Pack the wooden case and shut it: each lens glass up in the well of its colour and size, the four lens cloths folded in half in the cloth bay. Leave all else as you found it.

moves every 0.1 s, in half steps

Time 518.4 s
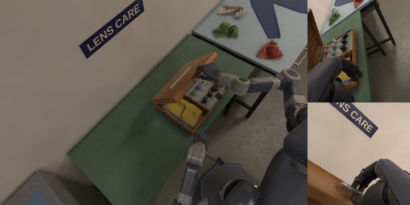C561 R534729408455578544445437555005t515536625i524557625m506556625r491541566l479539560e643732393 L533767320501600500459501409052t515487625i524420625m506420625r490460566l479461559e492757238

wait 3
R500498500t500501499
hold
R500498497
Rt500502500
hold
hold
R503500497
R506502495
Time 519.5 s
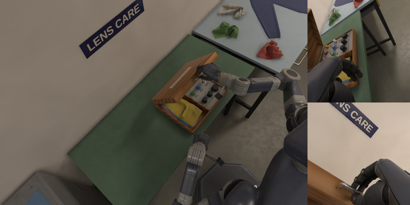C561 R534729408455578544445437555005t515536625i524557625m506556625r491541566l479539560e643732393 L533767320501600500459501409052t515487625i524420625m506420625r490460566l479461559e492757238

R509506492501500502500
R512510490
R517512486e516508494
R520516483503498500500e519508491
R521520482
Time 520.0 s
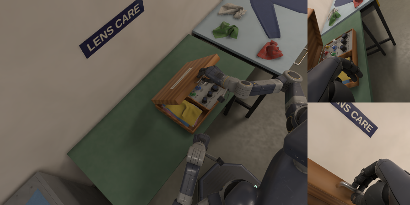C561 R537732405454577545445436554004t515537624i524557625m506556625r491541566l479539560e647735391 L533767320501600500459501409052t515487625i524420625m506420625r490460566l479461559e492757238

R523522480500500500500
R523522480500502500500
R520524480
R520526480
R521526482
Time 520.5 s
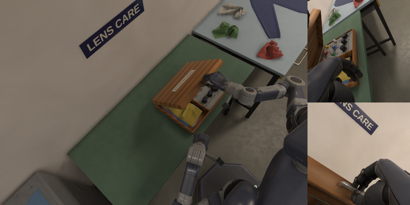C561 R543739400454577546446436554004t515537624i524557625m506556625r491541566l479539560e652742387 L533767320501600500459501409052t515487625i524420625m506420625r490460566l479461559e492757238

R521526482e520518483
R520526483500502500500e518516484
R518526481
R520528483
R518528484t500500499
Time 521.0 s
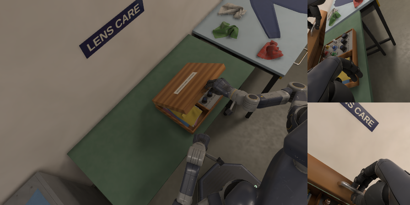C561 R547746396455576546446435554004t515537624i524557625m506556625r491541566l479539560e657748381 L533767320501600500459501409052t515487625i524420625m506420625r490460566l479461559e492757238

R518528484
R517530483
R515530484500502500500t500501500e519516479
R515530487
R515532487
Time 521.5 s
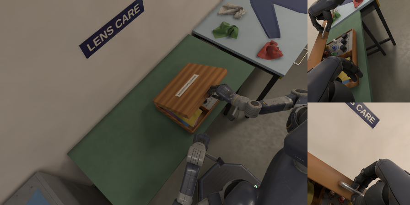C561 R552755392455576547447435555006t515536624i524557625m506556625r491541566l479539560e663753374 L533767320501600500459501409052t515487625i524420625m506420625r490460566l479461559e492757238

R515532487500500500500
R515532487t501502500
R514532488
R514532488500502500500t501503500
R511534488
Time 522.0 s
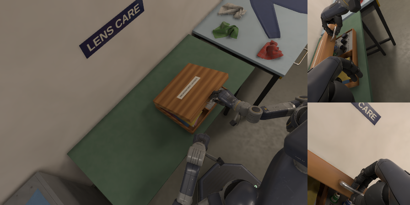C561 R556765389455576547447435555005t515536625i524557625m506556625r491541566l479539560e669757367 L533767320501600500459501409052t515487625i524420625m506420625r490460566l479461559e492757238

R511534488
R511534491
R511534491500500500500t500502499e514500488
R511534491e511500488
R509534492e509502486
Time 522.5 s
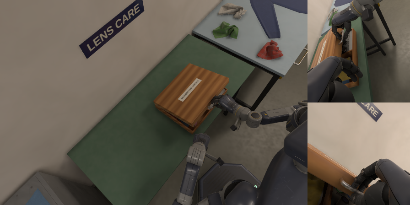C561 R558774386455576547448435555004t515537624i524557625m506556625r491541566l479539560e673758362 L533767320501600500459501409052t515487625i524420625m506420625r490460566l479461559e492757239

R508532493501502502500e507504486
R508530493
R505526493
R505522496
R505520496
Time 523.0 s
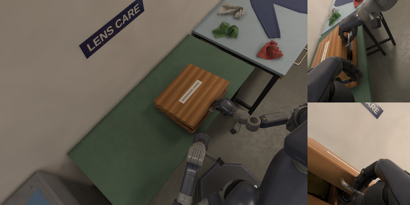C561 R559782385455575548449434555004t515537624i524557625m506556625r491541566l479539560e674759359 L533767320501600500459501409052t515487625i524420625m506420625r490460566l479461559e492757238

R505518496t499502499m501501500
R503514497
R503510497
R502506499t500502500
R502504499t500502500m500502501
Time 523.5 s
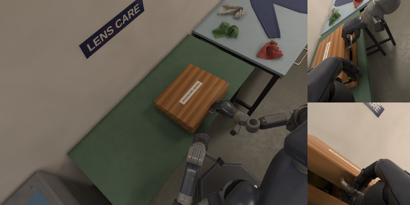C561 R560786385455575548449434555004t515537624i524557625m507556625r491541566l479539560e675759358 L533767320501600500459501409052t515487625i524420625m506420625r490460566l479461559e492757238

hold
hold
Rm500502501
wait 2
R500500500
R502502499
R502506499m500503501
R502510499500502500500e493498514
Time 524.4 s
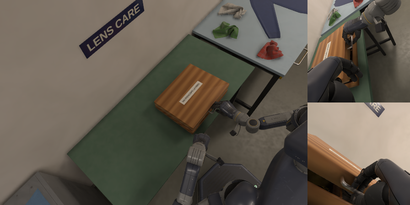C561 R560787385455575548448434555004t515537624i524557625m506556625r491541566l479539560e675759358 L533767320501600500459501409052t515487625i524420625m506420625r490460566l479461559e492757238

R500510497e491494521
R500510500e492492518
R502510499
R502510499
R500510500t501502499
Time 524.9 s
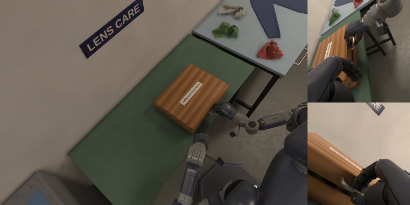C561 R561790384455575549449434555005t515537625i524557625m506556625r491541566l479539560e674758361 L533767320501600500459501409052t515487625i524420625m506420625r490460566l479461559e492757238

R500510500
R500510500m500503502
R500512500m500504502
R500510500499502498500
R500508500t501504499
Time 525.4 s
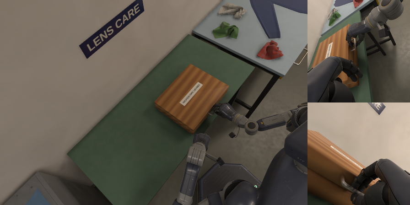C561 R561793384456575549449434556004t515537624i524557625m506556625r491541566l479539560e673759360 L533767320501600500459501409052t515487625i524420625m506420625r490460566l479461559e492757238

R499508498
R499506498t500501500
R500506500t499498500
Rt499498501m500504501
hold
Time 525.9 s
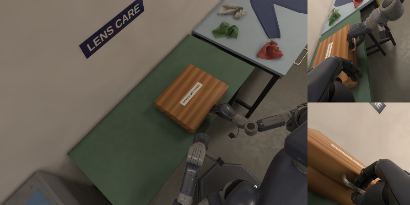C561 R561794384456575549449434556004t515537624i524557625m506556625r491541566l479539560e673759360 L533767320501600500459501409052t515487625i524420625m506420625r490460566l479461559e492757238

hold
Rt500492500i500508500m500513501
R502500499m500515501
R502498499498498501500t500493500m500516501
R500494500m501516502
R500494500m501515503
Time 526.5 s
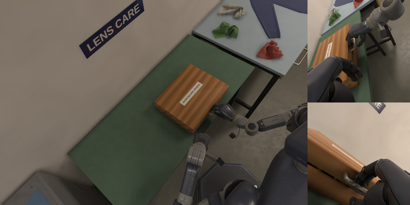C561 R561794383455575548449434556019t515529624i524564625m506562623r491541566l479539560e673758360 L533767320501600500459501409052t515487625i524420625m506420625r490460566l479461559e492757238

R500496500m501515504
R500496500m501514504
Rm501513504
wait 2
Rm501511503
hold
Rm501510503
hold
Rm501509502
R498498501
hold
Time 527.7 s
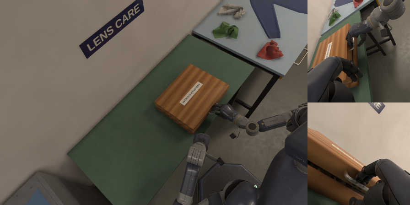C561 R562794383455575548450434556021t515529624i524565625m507566626r491541566l479539560e674758360 L533767320501600500459501409052t515487625i524420625m506420625r490460566l479461559e492757238

R498496501m500508502
R498494501
R498490501m500507502
R500486500502498499500
R502484496
